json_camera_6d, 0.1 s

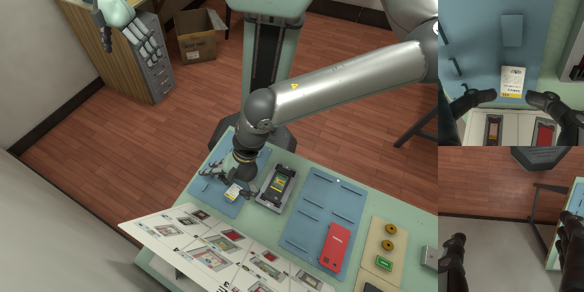R -241 -255 625, 5 54 84, 93 28 -23, 126, tips 0 -75 145, 23 74 147, 0 74 147, -23 74 147. L 43 125 669, -13 68 72, 81 49 -33, 35, tips 0 28 129, 23 -100 132, 0 -25 131, -23 -103 129. Base. Camera 660, -5 -54 -84
{"right": {"position": [-0.241, -0.255, 0.625], "rotation": [0.361, -0.793, 0.492, 0.932, 0.279, -0.234], "gripper": 0.126, "thumb": [0.000, -0.075, 0.145], "index": [0.023, 0.074, 0.147], "middle": [0.000, 0.074, 0.147], "ring": [-0.023, 0.074, 0.147]}, "left": {"position": [0.043, 0.125, 0.669], "rotation": [0.578, -0.535, 0.616, 0.805, 0.495, -0.326], "gripper": 0.035, "thumb": [0.000, 0.028, 0.129], "index": [0.023, -0.100, 0.132], "middle": [0.000, -0.025, 0.131], "ring": [-0.023, -0.103, 0.129]}, "base": [0.000, 0.000, 0.000]}

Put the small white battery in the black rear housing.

{"right": {"position": [-0.241, -0.255, 0.625], "rotation": [0.361, -0.793, 0.492, 0.931, 0.278, -0.234], "gripper": 0.126, "thumb": [0.000, -0.075, 0.145], "index": [0.023, 0.074, 0.147], "middle": [0.000, 0.074, 0.147], "ring": [-0.023, 0.074, 0.147]}, "left": {"position": [0.043, 0.127, 0.673], "rotation": [0.581, -0.540, 0.609, 0.805, 0.490, -0.334], "gripper": 0.035, "thumb": [0.000, 0.027, 0.129], "index": [0.023, -0.104, 0.128], "middle": [0.000, -0.026, 0.131], "ring": [-0.023, -0.102, 0.129]}, "base": [0.000, 0.000, 0.000]}
